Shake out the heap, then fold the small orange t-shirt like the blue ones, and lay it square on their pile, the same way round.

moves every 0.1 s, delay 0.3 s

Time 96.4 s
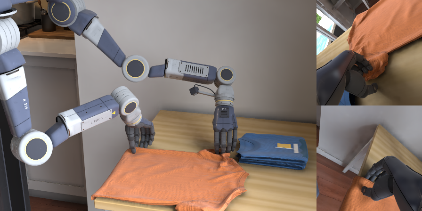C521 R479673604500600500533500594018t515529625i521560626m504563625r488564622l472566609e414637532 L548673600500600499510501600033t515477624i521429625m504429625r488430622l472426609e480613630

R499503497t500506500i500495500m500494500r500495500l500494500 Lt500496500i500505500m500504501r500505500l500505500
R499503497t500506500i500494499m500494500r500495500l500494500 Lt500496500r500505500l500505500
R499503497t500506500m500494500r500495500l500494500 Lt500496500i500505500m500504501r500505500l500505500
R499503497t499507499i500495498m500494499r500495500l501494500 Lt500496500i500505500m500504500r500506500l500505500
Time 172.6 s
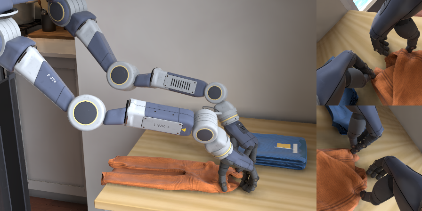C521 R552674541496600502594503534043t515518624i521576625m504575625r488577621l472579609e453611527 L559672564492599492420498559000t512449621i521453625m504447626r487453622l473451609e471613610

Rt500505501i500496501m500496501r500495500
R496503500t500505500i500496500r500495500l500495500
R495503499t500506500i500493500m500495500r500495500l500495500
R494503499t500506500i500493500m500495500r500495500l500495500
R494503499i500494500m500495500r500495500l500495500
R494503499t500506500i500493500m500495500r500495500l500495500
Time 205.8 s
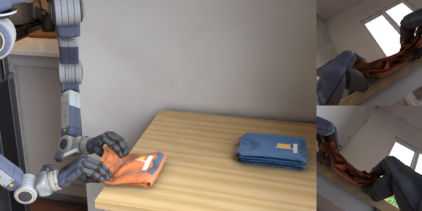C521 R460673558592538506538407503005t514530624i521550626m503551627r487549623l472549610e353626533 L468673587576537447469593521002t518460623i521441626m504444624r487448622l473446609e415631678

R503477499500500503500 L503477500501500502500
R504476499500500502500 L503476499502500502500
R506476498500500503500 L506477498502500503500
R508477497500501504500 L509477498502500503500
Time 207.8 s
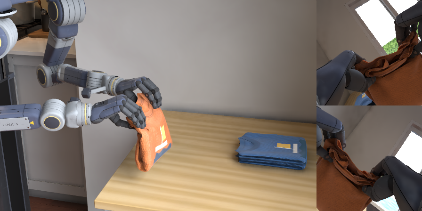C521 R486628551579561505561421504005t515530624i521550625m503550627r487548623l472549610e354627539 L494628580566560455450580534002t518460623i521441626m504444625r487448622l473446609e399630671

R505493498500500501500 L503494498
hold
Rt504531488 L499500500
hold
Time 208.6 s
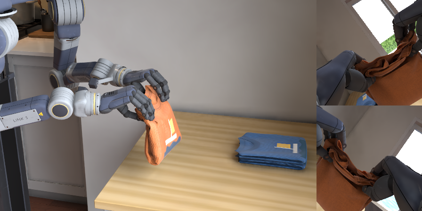C521 R492622549576564505564423504005t515530624i521550625m501550627r487548622l472549610e363633542 L500622578563564457447577536002t518460623i521441626m504444625r487448622l473446609e410634670

hold
hold
hold
hold
hold
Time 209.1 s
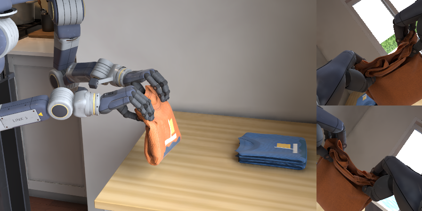C521 R492622549576564505564423504005t515530624i521550625m501550627r487548622l472549610e363632542 L500622578563564457447577536002t518460623i521441626m504444625r487448622l473446609e410634670

hold
B503503500
B511511500
B521523500
B530532501
B534537501
B534537501
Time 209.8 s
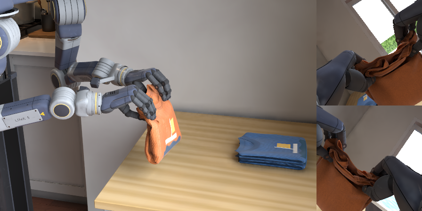C521 R493621550577564505564423504005t515530624i521550625m501550627r487548622l472549610e365632543 L501622578563564457447577536002t518460623i521441626m504444625r487448622l473446609e413634671

R499500500 B529532501
B520522501
B508509500
hold
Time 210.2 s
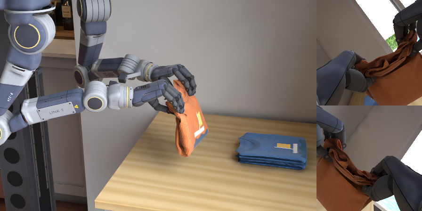C521 R516622564576565505565424505005t515530624i521550625m501550627r487548622l472549610e383632554 L524622593563564457446576536002t518460623i521441626m504444625r487448622l473446609e430634683

hold
hold
hold
hold
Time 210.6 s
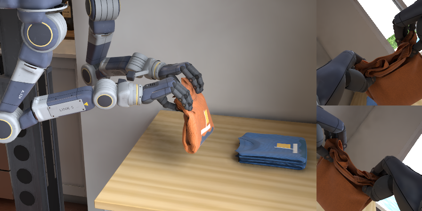C521 R519622567576565505564424505005t515530624i521550625m501550627r487548622l472549610e389632559 L527622595563564456447577536002t518460623i521441626m504444625r487448622l473446609e437634687

hold
hold
hold
hold
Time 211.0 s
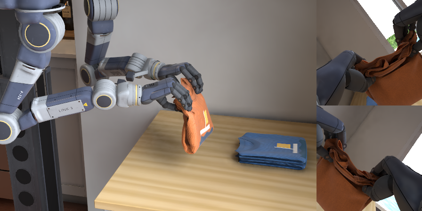C521 R519622566576564506564424505005t515530624i521550625m501550627r487548622l472549610e389632559 L527622595563564457447577536002t518460623i521441626m504444625r487448622l473446609e437634687

R512499502 L512499502
R526499504 L526499504
R537499505 L536499505
R541499505 L541499506
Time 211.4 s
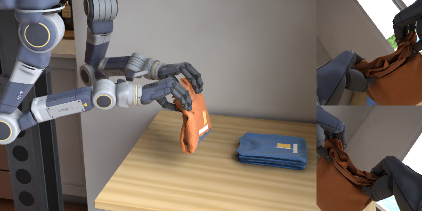C521 R519622566576564506564423505005t515530624i521550625m501550627r487548622l472549610e390632559 L527622595563564457447577536002t518460623i521441626m504444625r487448622l473447609e437634687

R539498504 L540498506e513509467
R534498504 L536497506e506509457
R532498505 L533498506
R535498505 L535500506501499500500e505502430
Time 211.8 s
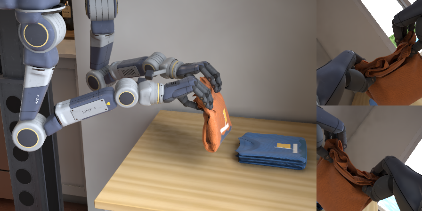C521 R536622568576565505564424505005t515530624i521550625m501550627r487548622l472549610e407638559 L544622597563565457447576536002t518460623i521441626m504444625r487448622l473447609e443637679

R541498505 L540499506e516495425
R544498505 L544496506500500498500e529489436
R543499504500501499500 L543497505
R539499504 L539498505501500499500
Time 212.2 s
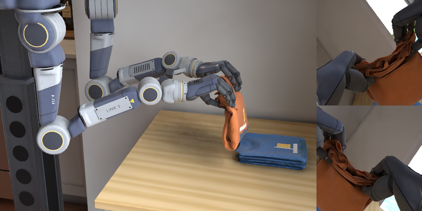C521 R553621571576565506564424505005t515530624i521550625m501550627r487548622l472549610e424640557 L560622600563565457446576536002t518460623i521441626m504444625r487448622l473447609e446640655

R534499504 L533498505
R531500503 L530500504
R530502502 L530502503
R529504501 L529503502
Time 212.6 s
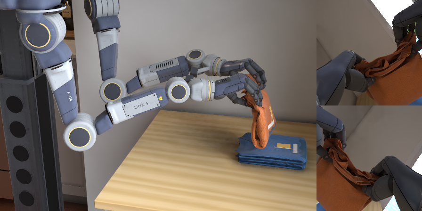C521 R572621572577564505564423504005t514530624i521550625m501550627r487548622l472549610e443637557 L579621601563564457447576536002t518460623i521441626m504444625r487448622l473447609e460634633

R528505501 L527504502
R526504501 L525505502e524487494
R523504501 L522504502e522487495
R519503501 L519503501
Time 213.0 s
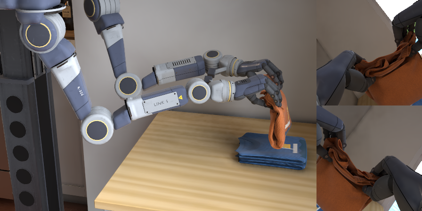C521 R586623573577564505564423504005t514530624i521550625m501550627r487548622l472549610e455633558 L593623602563564457447576536002t518460623i521441626m504444625r487448622l473447609e473629628

R516502501 L516503501
R511501500 L510502501
R504501500 L504500501
hold
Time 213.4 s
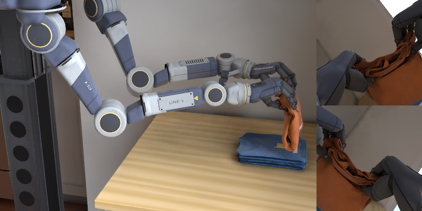C521 R596625574577564505564423504005t514530624i521550625m501550627r487548622l472549610e464628559 L603625603563564457447576536002t518460623i521441626m504444625r487448622l473447609e482624626

hold
hold
hold
hold
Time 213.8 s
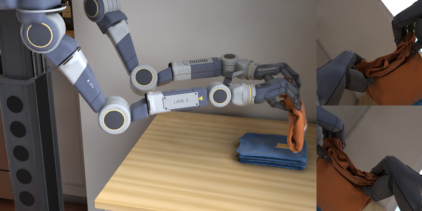C521 R599625574577564505564423504005t514530624i521550625m501550627r487548622l472549610e467626560 L605626603563564457447577536002t518460623i521441626m504444625r487448622l473447609e485622626

L498499501
hold
hold
hold
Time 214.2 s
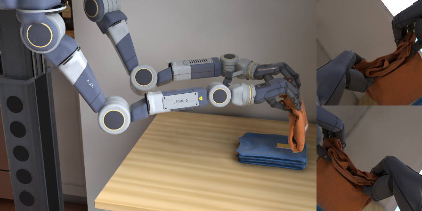C521 R599625574577564505564423504005t514530624i521550625m501550627r487548622l472549610e467626560 L605626603563564457447576536002t518460623i521441626m504444625r487448622l473447609e485622626

hold
hold
hold
hold
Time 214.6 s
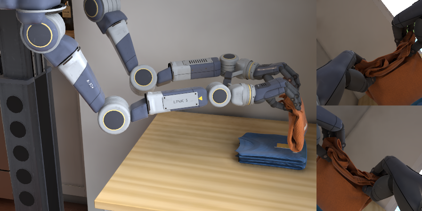C521 R599625574577564505564423504005t514530624i521550625m501550627r487548622l472549610e467626560 L605626603563564457447576536002t518460623i521441626m504444625r487448622l473447609e485622626

hold
hold
hold
R504500498 L501500499
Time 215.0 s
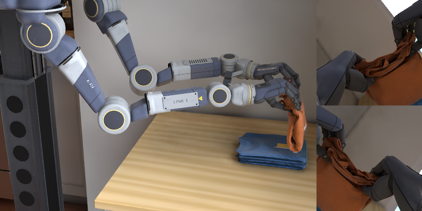C521 R599625574577564505564423504005t514530624i521550625m501550627r487548622l472549610e467626560 L605626603563564457447576536002t518460623i521441626m504444625r487448622l473447609e485622626

R509502496 L504502498
R512503495 L506503497
R513504496 L507504497
R511504497 L506505498
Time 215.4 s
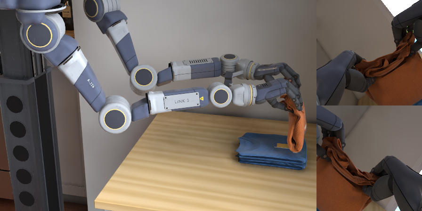C521 R600626573577564505564423504005t514530624i521550625m501550627r487548622l472549610e467625560 L606626603563564457447577536002t518460623i521441626m504444625r487448622l473447609e485622626

R507504497 L503504499
R502505498 L500504499
R499505500 L499505499
R498506500 L499506500
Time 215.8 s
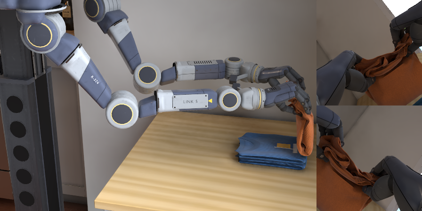C521 R606628572577564505564423504005t514530624i521550625m501550627r487548622l472549610e472621559 L609628602563564457447576536002t518460623i521441626m504444625r487448622l473447609e488621627

R499506500 L499506501
R499506500 L498506501
R498505500 L498506501
R496505500 L497505501
